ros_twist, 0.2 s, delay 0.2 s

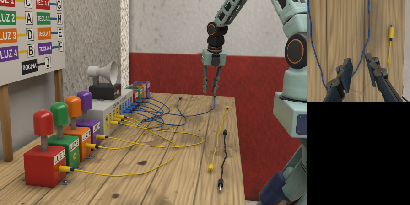R 310 -498 909, 6 -24 -97, -98 -21 -1, 30. Base. Camera 348 1149 1205, 13 -97 -22, -99 -14 1

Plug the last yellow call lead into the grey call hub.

twist: {linear: {x: -0.143, y: -0.111, z: -0.074}, angular: {x: -0.03, y: -0.01, z: -0.67}}
gripper: {position: 0.030}
cmd_vel: {linear: {x: 0.000, y: 0.000}, angular: {z: 0.00}}
